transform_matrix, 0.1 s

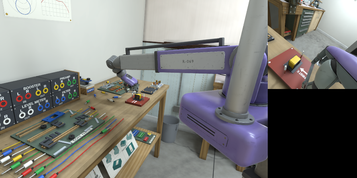R 666 160 89, 20 -14 -97, -60 -80 -1, 29, tips 15 12 122, 15 79 123, 7 33 70, -8 28 65, -16 31 56. Base. Camera -312 568 466, 87 -37 -32, -38 -92 5
matrix: 0.778 -0.595 0.203 0.666 -0.579 -0.804 -0.139 0.160 0.246 -0.009 -0.969 0.089; gripper: 0.029; thumb: 0.015 0.012 0.122; index: 0.015 0.079 0.123; middle: 0.007 0.033 0.070; ring: -0.008 0.028 0.065; little: -0.016 0.031 0.056
base: 0.000 0.000 0.000

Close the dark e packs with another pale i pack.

matrix: 0.673 -0.720 0.170 0.679 -0.697 -0.694 -0.178 0.126 0.246 0.001 -0.969 0.066; gripper: 0.014; thumb: 0.015 0.021 0.121; index: 0.016 0.068 0.123; ring: -0.008 0.029 0.063; little: -0.016 0.031 0.057
